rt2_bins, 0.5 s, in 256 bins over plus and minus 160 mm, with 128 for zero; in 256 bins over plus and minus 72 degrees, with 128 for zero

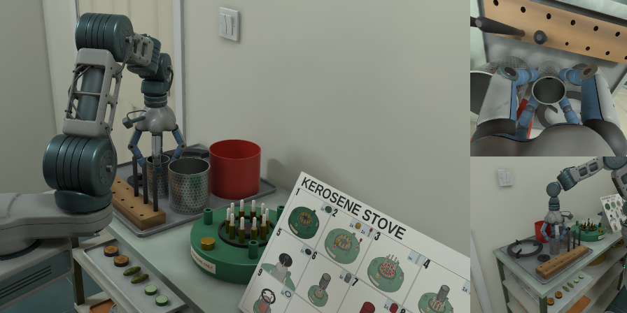R 543 64 104, 0 0 -100, 71 70 0, 59, tips 0 -38 158, 39 0 158, 0 40 158, -39 0 158. Camera -439 -1031 752, 70 59 -40, 65 -76 2

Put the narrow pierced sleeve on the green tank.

0 128 128 149 128 128 128 188 128 136 125 114 128 123 128 113 123 142 128 123
